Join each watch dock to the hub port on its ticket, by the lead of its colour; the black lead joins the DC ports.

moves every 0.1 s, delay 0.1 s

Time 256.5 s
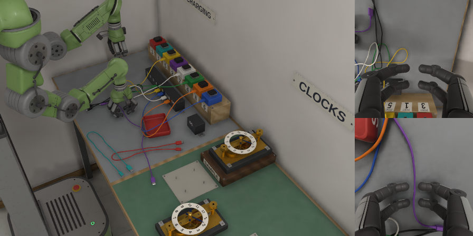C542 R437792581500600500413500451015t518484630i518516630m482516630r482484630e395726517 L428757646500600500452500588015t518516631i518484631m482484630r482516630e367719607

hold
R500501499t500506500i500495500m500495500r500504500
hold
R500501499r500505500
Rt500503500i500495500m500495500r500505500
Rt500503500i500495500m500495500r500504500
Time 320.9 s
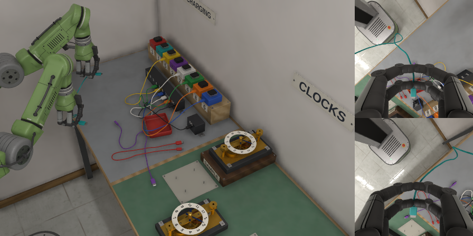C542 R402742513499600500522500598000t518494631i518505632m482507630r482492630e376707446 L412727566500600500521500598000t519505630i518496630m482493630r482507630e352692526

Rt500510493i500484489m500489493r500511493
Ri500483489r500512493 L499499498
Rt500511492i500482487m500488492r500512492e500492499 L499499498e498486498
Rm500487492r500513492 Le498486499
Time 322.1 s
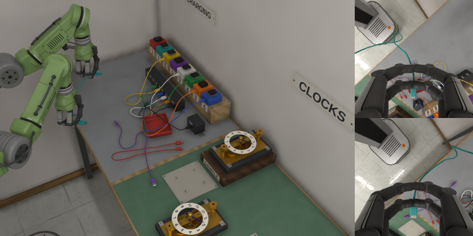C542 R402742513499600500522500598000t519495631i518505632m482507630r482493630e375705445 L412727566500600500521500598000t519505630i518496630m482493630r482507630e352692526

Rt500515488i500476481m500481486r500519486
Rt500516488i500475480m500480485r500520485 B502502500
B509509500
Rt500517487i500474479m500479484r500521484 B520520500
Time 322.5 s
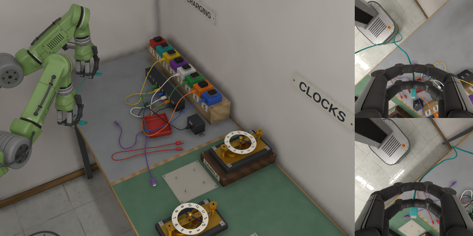C542 R402741513499600500522500598000t518495631i518504632m482507629r482493630e376705447 L412726566500600500521500598000t519505630i518496630m482493630r482507630e352692528

Ri500474478m500478484r500522484 B531530500
Rt500517486i500473477m500478483r500522483 B538536500
Rt500518485m500477482r500523482 B539537500
R501501503499500500500i500472476 B535534500
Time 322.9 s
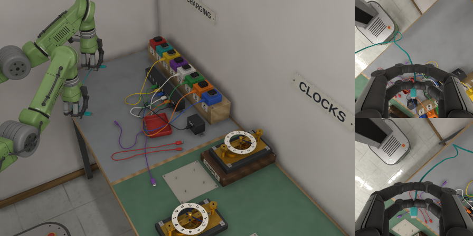C542 R408741531499600500522500598000t518495631i518504632m482507629r482493630e382705467 L417726584500600500521499598000t519505630i518496630m482493630r482507630e358692547

Rt500519485i500471475m500476481r500524481 B527526500
Rt500519484i500471474m500476480r500525480 B515514500
Ri500470474m500475480 L496493489501500500500
Rt500520484i500470473m500474479r500526479 B499499500
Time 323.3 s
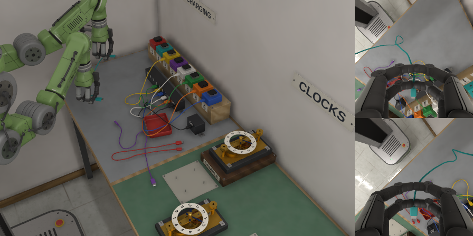C542 R412742546499600499522501598000t518495631i518504632m482507629r482493630e385705476 L422728599500600499521501598000t519505630i518496630m482493630r482507630e361692557

Rt500520483i500469472m500474478r500526478 B500500500
Rt500521482i500469471m500473477r500527477
Ri500468470 B502502500
Rm500472476r500528476 B503503500
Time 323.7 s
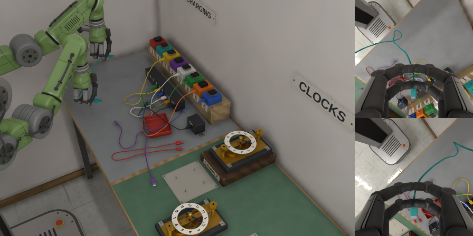C542 R412741543499600500522500598000t519495631i518504632m482507629r482493630e385705477 L421726596500600500521500598000t519505630i518496630m482493630r482507630e362692558

Rt500522481i500468469m500472475r500528475 B504504500
Ri500467468m500471475r500529475 B504503500
Rt500522480i500467467m500471474r500529474 B503503500
Rt500523479i500466466m500471473r500530473 B503503500
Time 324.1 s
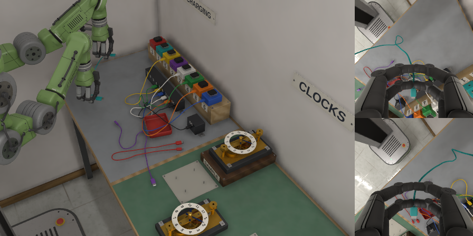C542 R413742547499600500522501598000t519495631i518504632m482507629r482493629e386705479 L422727600500600500521500598000t519505630i518496630m482493630r482507630e362692560

Rm500470472r500530472 B504504500
Ri500466465 B505505500
Rt499524478i500465464m500469471r500531471 B505505500
Ri500465463m500469470r500531470 B506505500
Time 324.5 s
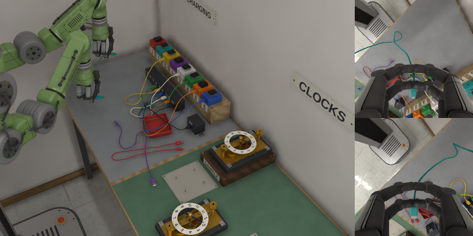C542 R413742549499600500522500598000t519496631i518504632m482507629r482493629e387705482 L423726602500600500521500598000t519505630i518496630m482493630r482507630e363692562

B506506500
B506506500
B506506500
B507506500
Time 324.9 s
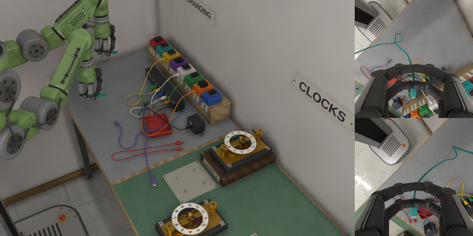C542 R414742552499600500522500598000t518496631i518504631m482507629r482493629e388705485 L424727605500600500521500598000t519505630i518496630m482493630r482507630e364692566

B507507500
B507507500
B507507500
B508507500
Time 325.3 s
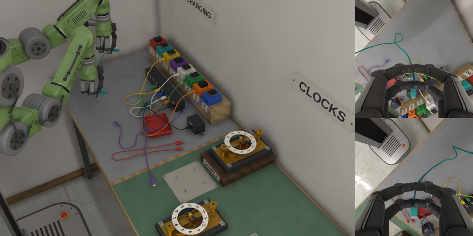C542 R416742556499600500522501598000t518496631i518504631m482507629r482493629e389705489 L425727609500600500521500598000t519505630i518496630m482493630r482507630e365692570

R499499498 B508507500
B508508500
B508508500
B508508500
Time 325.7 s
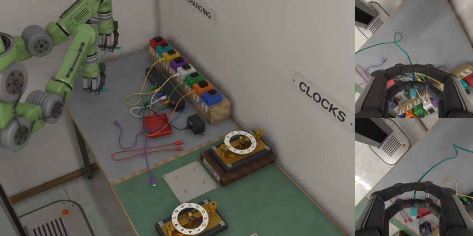C542 R417742561499600500522500598000t518496631i518504631m482507629r482493629e390705494 L426726614500600500521500598000t519505630i518496630m482493630r482507630e367692574

B508507500
B508507500
B508508500
B508508500
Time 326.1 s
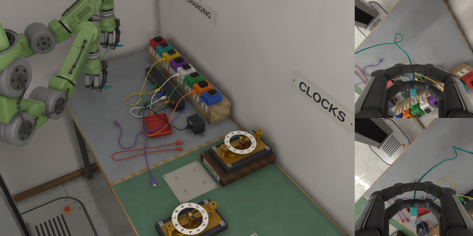C542 R418742565499600500522501598000t518496631i518504631m482507629r482493629e392705498 L428727618500600500521500598000t519505630i518496630m482493630r482507630e368692579

B508508500
B507507500
B507507500
B508507500
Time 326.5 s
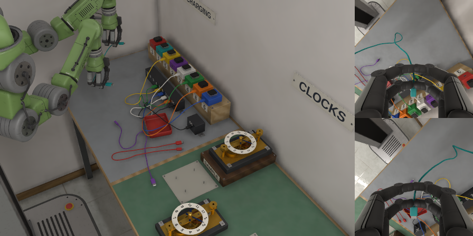C542 R420742570499600500522501598000t518496631i518504631m482507629r482493629e393705503 L429727623500600500521500598000t519505630i518496630m482493630r482507630e369692583

B508507500
B507507500
B507507500
B507507499
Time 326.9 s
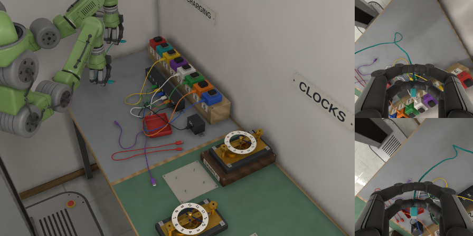C542 R421742574499600500522501598000t518496631i518504631m482507629r482493629e394705507 L430727627500600500521500598000t519505630i518496630m482493630r482507630e371692588

B506506500
B506506500
B506505500
B506505500
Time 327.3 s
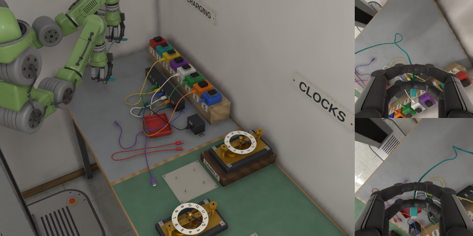C542 R422742578499600500522500598000t518496631i518504631m482507629r482493629e396705511 L431726631500600500521500598000t519505630i518496630m482493630r482507630e372692591

B505505500
B505505500
B504504500
B504504500
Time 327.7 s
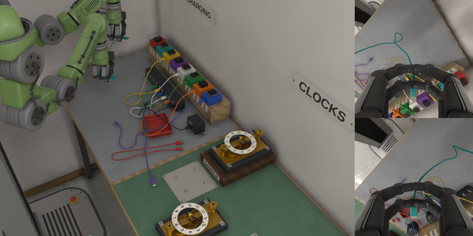C542 R423742581499600500522500598000t518496631i518504631m482507629r482493629e396705513 L432727634500600500521500598000t519505630i518496630m482493630r482507630e373692594

B503504500
B503503500
B503502500
B503502500
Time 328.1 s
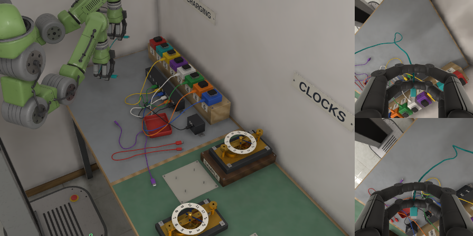C542 R423742583499600500522501598000t518496631i518504631m482507629r482493629e397705515 L433727636500600500521500598000t519505630i518496630m482493630r482507630e373692596

B502502500
hold
B501501500
hold
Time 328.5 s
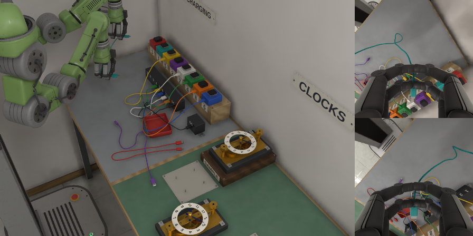C542 R424742584499600500522501598000t518496631i518504631m482507629r482493629e397705516 L433727637500600500522500598000t519505630i518496630m482493630r482507630e373692596

B503504500
B511511500
B523522500
B533531500
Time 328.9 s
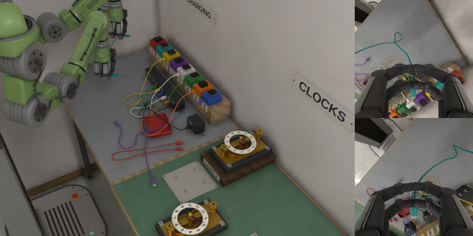C542 R425741586499600500522500598000t518496631i518504631m482507629r482493629e399705523 L434726639500600501521499598000t519505630i518496630m482493630r482507630e376692603

B539537500
B541539500
B539538500
B534533500
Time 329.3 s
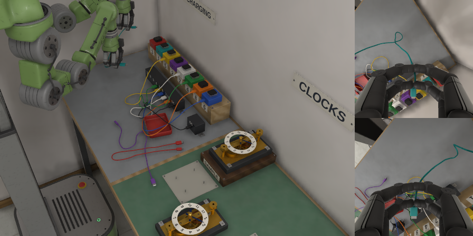C542 R432742611499600499522501598000t518496631i518504631m482507629r482493629e406705545 L442727664500600500521500598000t519505630i518496630m482493630r482507630e382692626

B525524500
B514513500
hold
hold
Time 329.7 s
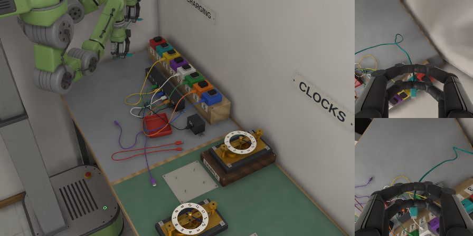C542 R436742623499600499522501598000t518496631i518504631m482507629r482493629e409705554 L445727676500600500522500598000t519505630i518496630m482493630r482507630e385691635

hold
hold
hold
hold
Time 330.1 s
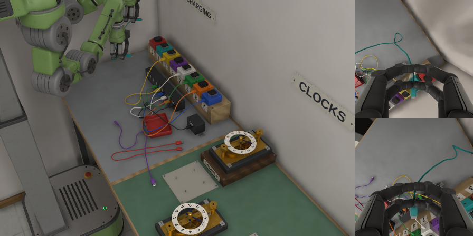C542 R435741621499600500522500598000t518496631i518504631m482507629r482493629e409705554 L445726674500600500522500598000t519505630i518496630m482493630r482507630e385692635

hold
hold
hold
hold
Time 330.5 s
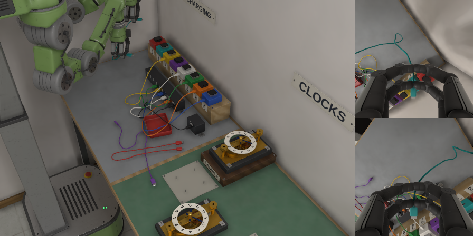C542 R436742622499600500522501598000t518496631i518504631m482507629r482493629e409705554 L445727675500600500521500598000t519505630i518496630m482493630r482507630e385692635

hold
hold
hold
hold
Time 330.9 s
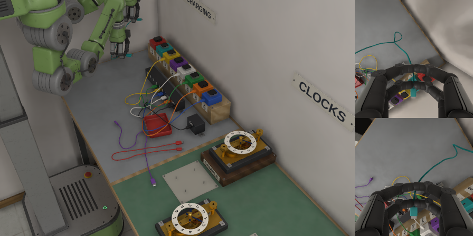C542 R436742622499600500522500598000t518496631i518504631m482507629r482493629e409705554 L445727675500600500521500598000t519505630i518496630m482493630r482507630e385692635

hold
hold
hold
R501508502500493501500 L498505500500493500500
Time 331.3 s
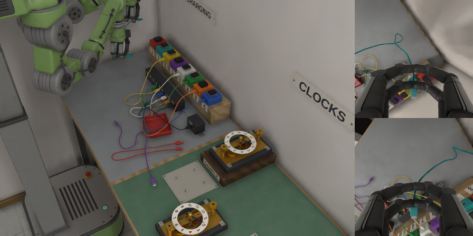C542 R436742622499600500522500598000t518496631i518504631m482507629r482493629e409705554 L445726675500600500521500598000t519505630i518496630m482493630r482507630e385692635

R504520506501485502500e504506505 L496512502500485500500
R507533511501475503500e503503502 L495519504500477500500e496513501
R510542515501467504500e509512513 L494524506500470500500e495514500
R512551518500464505500 L494526506500467500500
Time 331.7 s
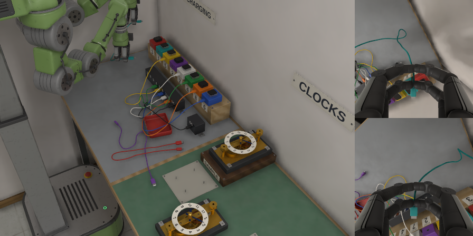C542 R438752625496600499494501600000t518496631i518504631m482507629r482493629e411708558 L444733676500600500496500600000t519505630i518496630m482493630r482507630e384697635

R514557517500465504500 L495526505500468500500
R513553514501475503500 L497518504501475499500e494504499
R511549509501485502500 L497513502501483500500
R507536505501493500500 L498505499
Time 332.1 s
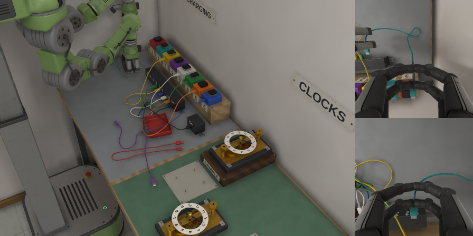C542 R443775633490599495453500588000t518496631i518504631m482507629r482493629e417712566 L442743679500600500456500590000t519505630i518496630m482493630r482507630e382701635

R504524501 L498501498500497500500
R502511500
R501504499501500500500
hold
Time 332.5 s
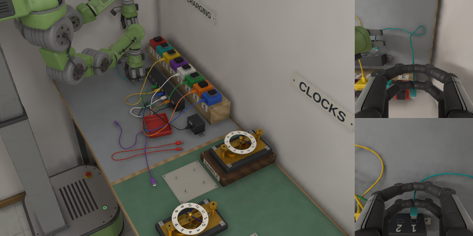C542 R445785634490599495450500586000t518496631i518504631m482507629r482493629e418713568 L442744679500600500451500587000t519505630i518496630m482493630r482507630e382702635

hold
hold
hold
hold
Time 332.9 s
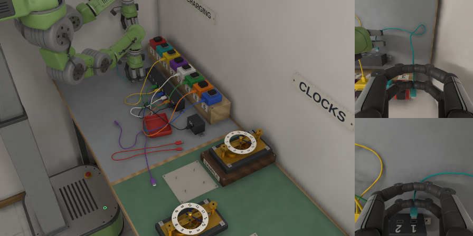C542 R445785634490599495449499586000t518496631i518504631m482507629r482493629e418714567 L442744679500600500451500587000t519505630i518496630m482493630r482507630e382702635

hold
R503499500
R506499501501499500500
R506500501
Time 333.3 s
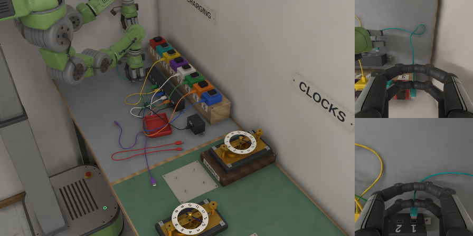C542 R446784634490599495449499586000t518496631i518504631m482507629r482493629e419713568 L442744679500600500451500587000t519505630i518496630m482493630r482507630e382702635

R504502501
R502502501
R502502500
R502502500
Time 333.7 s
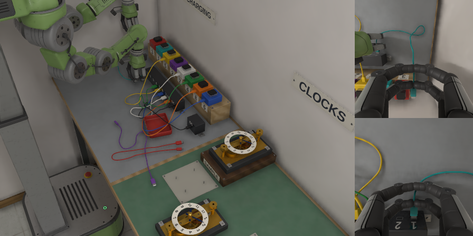C542 R448786635490599496449499586000t518496631i518504631m482507629r482493629e420713569 L442744679500600500451500587000t519505630i518496630m482493630r482507630e382702635

R502501500
R502499500
R502499500
R504498502
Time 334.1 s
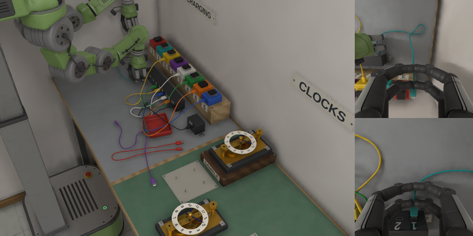C542 R449786635490599496449498586000t518496631i518504631m482507629r482493629e420712570 L441744679500600500451500587000t519505630i518496630m482493630r482507630e382702635

R506497503 L500500499
R508496503
R509495504
R509496504
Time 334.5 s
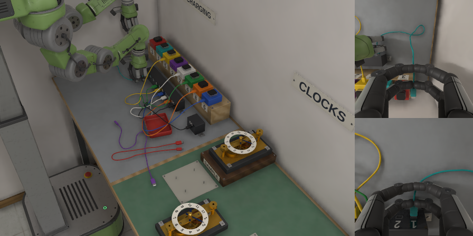C542 R450786636490599495449499586000t518496631i518504631m482507629r482493629e421711571 L441744679500600500451500587000t519505630i518496630m482493630r482507630e382702635

R510496504
hold
R508496504
hold
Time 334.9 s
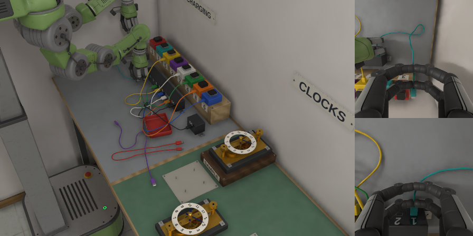C542 R451786636489599495449499586000t518496631i518504631m482507629r482493629e422711572 L441744679500600500451500587000t519505630i518496630m482493630r482507630e382702635

hold
hold
hold
hold
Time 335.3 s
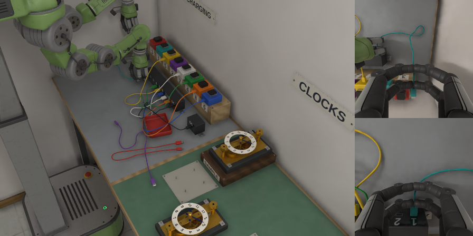C542 R451786636490599495449499586000t518496631i518504631m482507629r482493629e422711572 L441744679500600500451500587000t519505630i518496630m482493630r482507630e382702635

hold
hold
R503497501t501521481i500468468m500471474r500529474
R500499499t501510490i500482484m500484487r500516487
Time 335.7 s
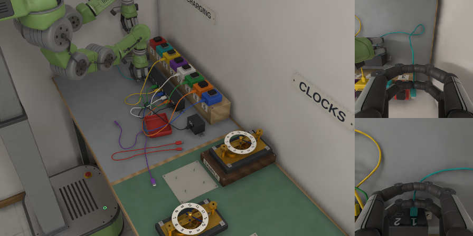C542 R451786636490599495449499586000t518496631i518504631m482507629r482493629e422711572 L441744679500600500451500587000t519505630i518496630m482493630r482507630e382702635

R499499498500500500500t500494498i500503496m500502498r500499498
R498498498t500489500i500512499m500509501r500491501
R496489496m500510501r500490501
R493478494 L499499497
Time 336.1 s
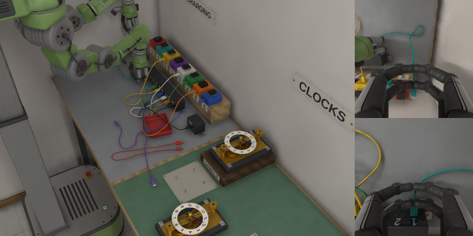C542 R450785636490599495449499586006t518488630i518510629m482511629r482489629e421711571 L442744679500600500451500587000t519505630i518496630m482493630r482507630e382702635

R494465490m500504501r500496501 L503501492
R500455484500500499500r500500501 L508505485499501501500
R514458470501501498500m500499500 L514511476499501503500
R527467457501501497500r500501500 L519515469498501504500
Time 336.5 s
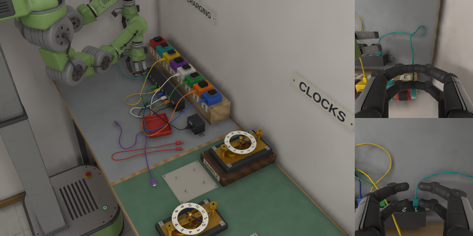C542 R450769631492600497449498586016t519484631i518516630m482517630r482483631e419710563 L444746675499600499452500588000t519505630i518496630m482493630r482507630e384703633

R534474449501501497500 L524519463497500505500
R536478447501501496500e501494469 L527522460497500505500
R534481450501501496500e500493473 L525526468498501504500
R529483457500501497500e501492479 L520526479
